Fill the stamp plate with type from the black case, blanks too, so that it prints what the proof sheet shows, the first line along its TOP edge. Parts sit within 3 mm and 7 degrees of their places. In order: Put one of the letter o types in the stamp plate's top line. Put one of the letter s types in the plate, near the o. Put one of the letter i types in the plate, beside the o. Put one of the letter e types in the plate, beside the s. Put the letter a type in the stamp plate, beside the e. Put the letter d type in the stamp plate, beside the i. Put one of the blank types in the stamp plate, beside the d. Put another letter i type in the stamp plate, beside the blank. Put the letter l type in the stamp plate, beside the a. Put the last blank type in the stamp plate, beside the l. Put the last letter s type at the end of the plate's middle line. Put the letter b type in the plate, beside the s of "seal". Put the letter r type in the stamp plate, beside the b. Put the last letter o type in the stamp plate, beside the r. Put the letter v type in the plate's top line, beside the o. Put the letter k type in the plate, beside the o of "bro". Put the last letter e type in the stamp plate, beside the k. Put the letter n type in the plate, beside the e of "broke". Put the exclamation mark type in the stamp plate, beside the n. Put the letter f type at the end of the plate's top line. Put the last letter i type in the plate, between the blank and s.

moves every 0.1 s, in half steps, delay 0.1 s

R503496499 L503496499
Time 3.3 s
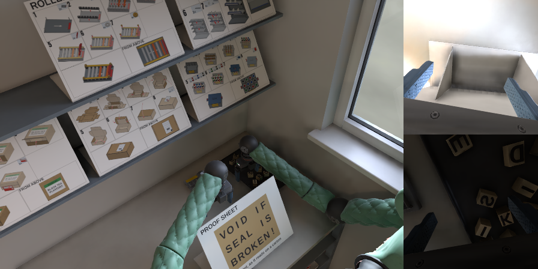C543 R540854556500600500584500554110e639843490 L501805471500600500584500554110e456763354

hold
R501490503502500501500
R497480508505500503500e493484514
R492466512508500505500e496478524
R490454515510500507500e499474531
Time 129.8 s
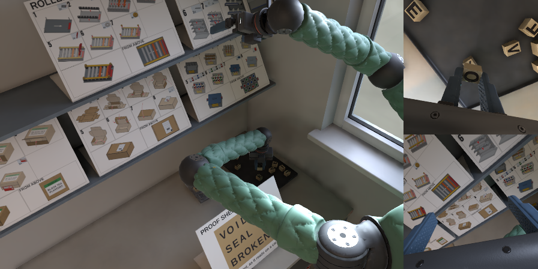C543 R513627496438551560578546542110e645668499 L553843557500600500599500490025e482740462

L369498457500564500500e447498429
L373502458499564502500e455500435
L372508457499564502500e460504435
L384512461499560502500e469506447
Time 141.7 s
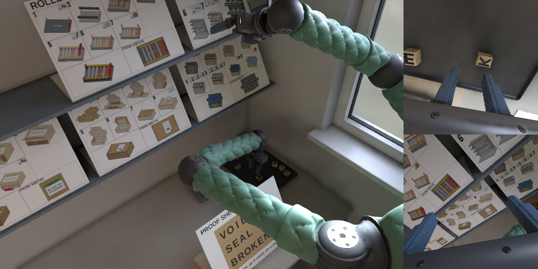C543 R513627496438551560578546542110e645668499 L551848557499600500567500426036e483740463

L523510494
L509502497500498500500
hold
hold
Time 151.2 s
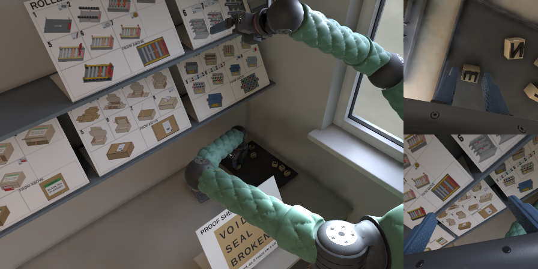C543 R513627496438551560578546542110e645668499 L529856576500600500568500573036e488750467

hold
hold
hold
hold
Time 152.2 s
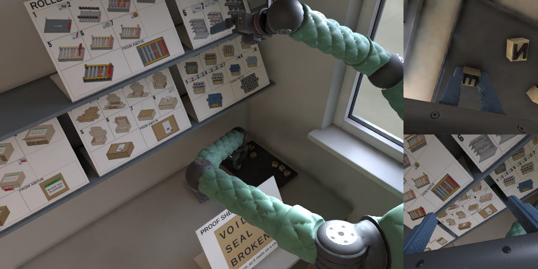C543 R513628496438551560578546542110e645668499 L529857576500600500568500573025e489751467

L501450496500502500500e502488504
L494444488500512500500e493486495
L482446477500526500500e485484487
L466458457500550500500e472488473
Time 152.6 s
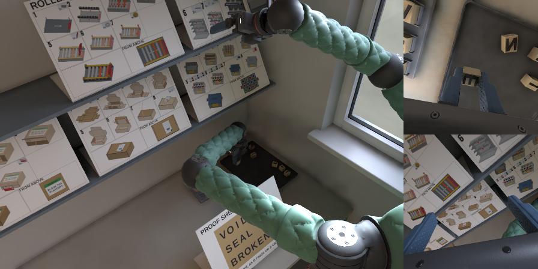C543 R513627496438551560578546542110e645668499 L528847575500600500572500569025e486745465

L450466443500570500500e460490455
L435482425500588500500e452496442
L430492419499600502500e453498435
L426500414499606502500e455500435
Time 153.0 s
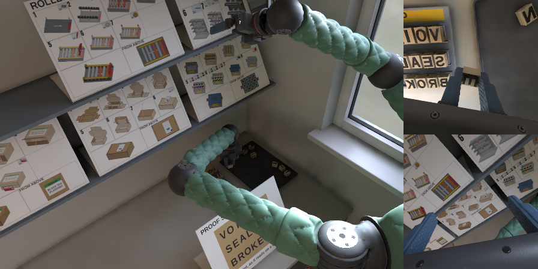C543 R513628495438551560578546542110e645668499 L516842562500600501598500520025e475740453

L429502416497604500500e459500433
L428508418497602500500e462502432
L433510424500596500500e470506442
L445512435500582500500e477508452
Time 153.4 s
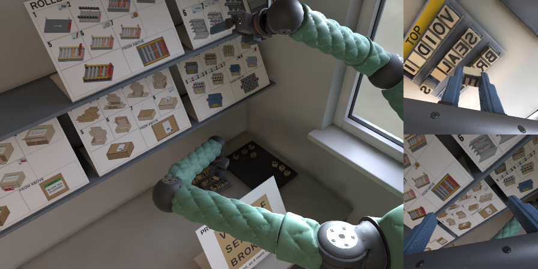C543 R513628495438551560578546542110e646668499 L500844545500600500584500446025e464738436

L459512450500562500500e485508465
L474512467499538502500e494510484
L490506483499518502500e502510501
L499502492499508502500e504508508
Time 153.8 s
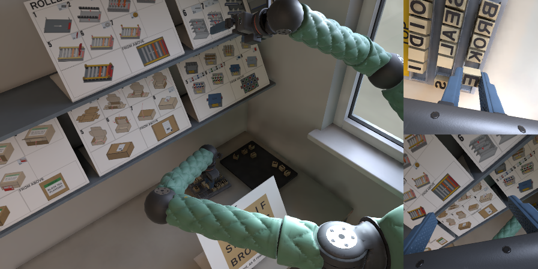C543 R513627495438551560578546542110e646668499 L492847536500600500557500418025e459738425

Le507508515
hold
hold
L504498498
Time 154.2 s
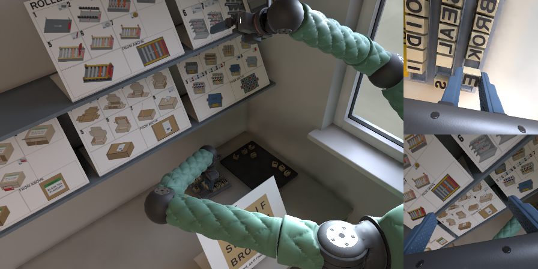C543 R513627496438551560578546542110e646668500 L491848535499600500555500417025e459738424

L506500499
L506506499
L506510499
L504514501
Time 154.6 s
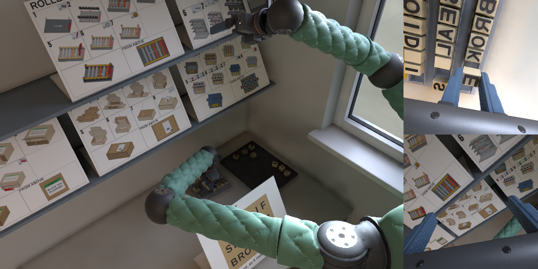C543 R513627495438551560578546542110e646668500 L492849535499600500555500417025e459739425

L503516500
L501516498
L502516497
L504514498
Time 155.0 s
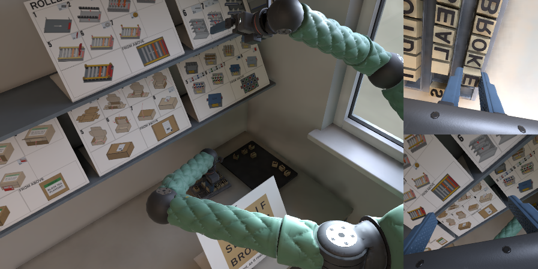C543 R513627496438551560578546542110e646668500 L492853535500600500555500417025e460740426

L504512498
L503506500
L501504498500500500511
hold
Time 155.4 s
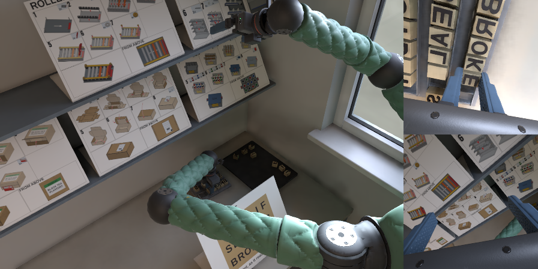C543 R513627496438551560578546542110e646668500 L492856536499600500555500417025e460742427

hold
hold
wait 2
L502486497
L504476498
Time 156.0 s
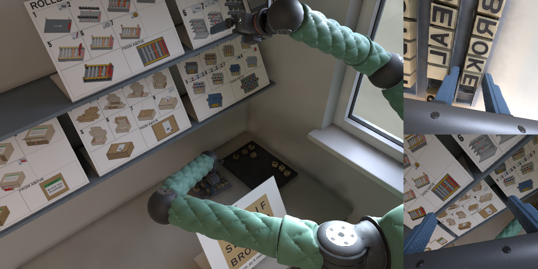C543 R513627496438551560578546542110e646668500 L492856535500600500555500417036e460742427

L506464502
L510456510501498498500e506490519
L521450526501492498500
L534452546500486500500
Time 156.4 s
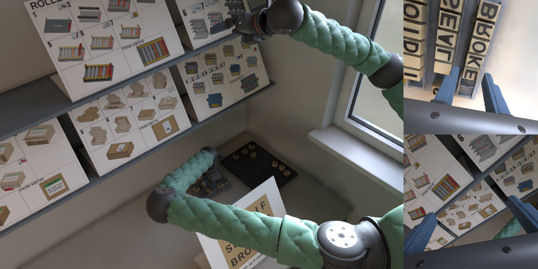C543 R513628495438551560578546542110e646668500 L493849537500600500556500417036e460740426

L550460571499480502500
L562472589499474502500
L570482602500472500500e566514612
L571492605500470500500e575518613
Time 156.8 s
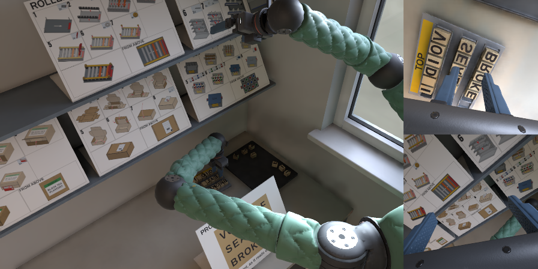C543 R513627496438551560578546542110e646668499 L504842554500600500569500428036e466739439

L569500607502470501500e584524614
L568506606502470501500e591532610
L563512602502470501500e597538602
L561518598502472501500e606542600
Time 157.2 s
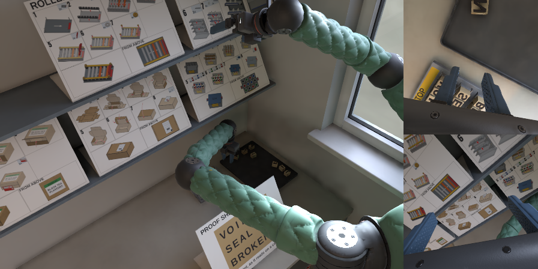C543 R513627496438551560578546542110e646668499 L518844577500600499583500445036e481741460

L548522578502478501500
L539520559502484501500
L520518534502490501500
L511512512
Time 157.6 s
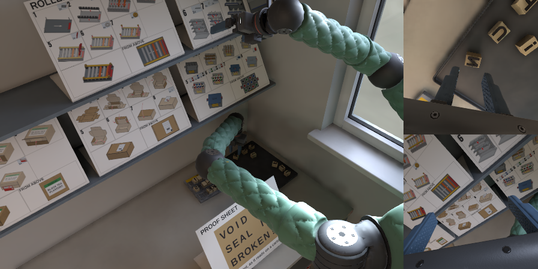C543 R513627496438551560578546542110e645668499 L528849593500600499591500458036e498747476

L503502502503498500500
hold
hold
hold
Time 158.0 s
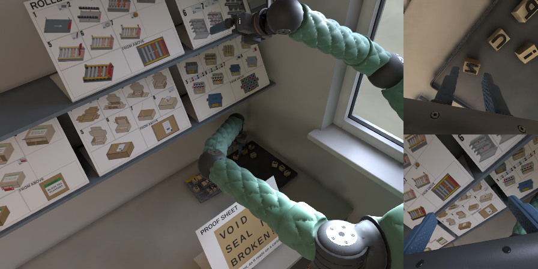C543 R513627495438551560578546542110e645667499 L528850594500600500591500459036e500749478

L504510501
L506524502500502500500
L504530501
L503528500
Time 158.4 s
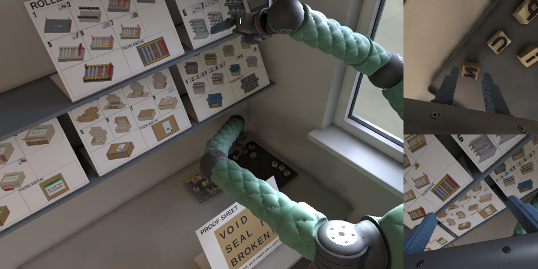C543 R513627496438551560578546542110e646668499 L529854595500600500591500459036e502751478

L502520497
L502510497500500500464
Le529514518
hold
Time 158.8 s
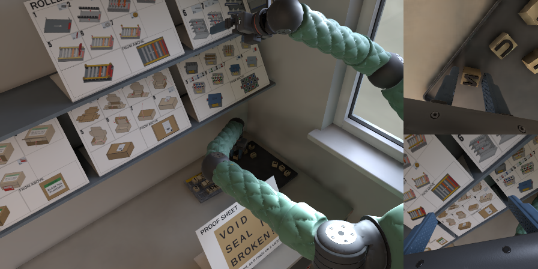C543 R513627496438551560578546542110e645667499 L528859595501600500591499459036e503754479

hold
hold
hold
hold
hold
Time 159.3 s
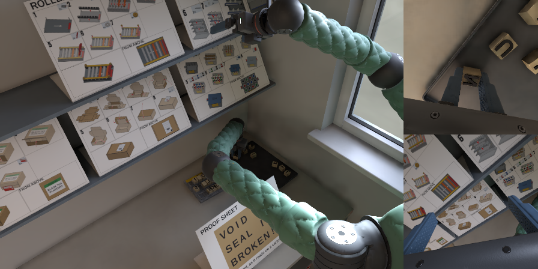C543 R513627496438551560578546542110e645668499 L528859595501600500591499459025e504753479

L502486497
L502474497
L502458497
L502448494
